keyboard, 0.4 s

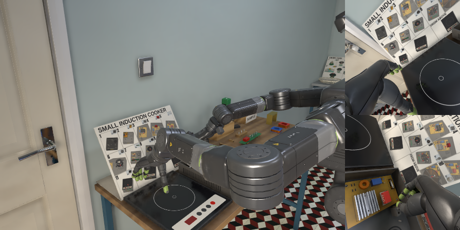R 120 559 1062, 7 100 7, -99 6 10, 0, tips 15 36 124, 16 58 125, 7 44 74, -10 40 66, -21 39 59. L -71 493 750, 0 100 0, 70 0 -71, 96, tips 15 12 123, 21 -106 124, 4 -106 125, -13 -107 122, -28 -104 102. Base. Camera 627, -1 32 95, 100 2 0

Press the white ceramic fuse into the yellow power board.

R> a6 r1 s3 i2 q16 j2
